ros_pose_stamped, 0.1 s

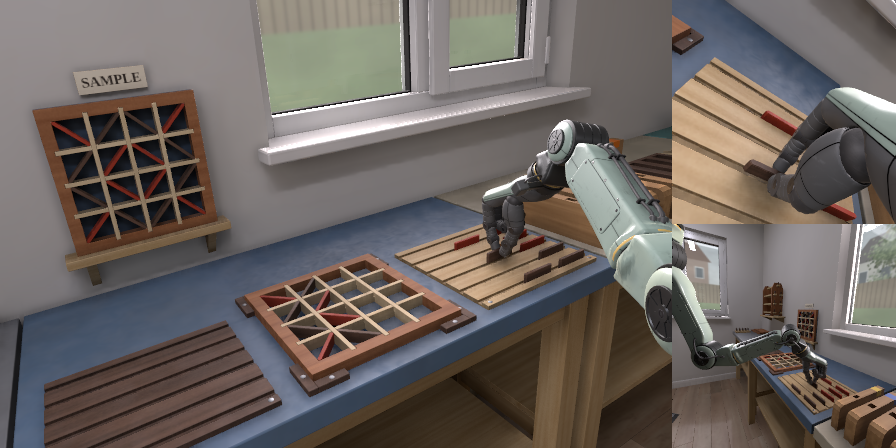R 359 -535 33, 5 -3 -100, 69 -72 6, 0, tips 20 45 148, 22 66 150, 8 53 86, -13 48 77. Base. Camera 319 378 449, 36 -86 -37, -93 -36 -9
pose: {position: {x: 0.3586, y: -0.5354, z: 0.0329}, orientation: {x: 0.927, y: 0.374, z: 0.017, w: 0.024}}
gripper: {position: 0.0000}
thumb: {thumb_x: 0.0198, thumb_y: 0.0453, thumb_z: 0.1481}
index: {index_x: 0.0224, index_y: 0.0665, index_z: 0.1497}
middle: {middle_x: 0.0081, middle_y: 0.0528, middle_z: 0.0861}
ring: {ring_x: -0.0132, ring_y: 0.0482, ring_z: 0.0769}
base: {forward: 0.0000, left: 0.0000, turn_left: 0.000}

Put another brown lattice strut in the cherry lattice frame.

pose: {position: {x: 0.3594, y: -0.5348, z: 0.0517}, orientation: {x: 0.927, y: 0.374, z: 0.017, w: 0.024}}
gripper: {position: 0.0001}
thumb: {thumb_x: 0.0206, thumb_y: 0.0569, thumb_z: 0.1447}
index: {index_x: 0.0234, index_y: 0.0555, index_z: 0.1457}
middle: {middle_x: 0.0081, middle_y: 0.0528, middle_z: 0.0821}
ring: {ring_x: -0.0132, ring_y: 0.0482, ring_z: 0.0729}
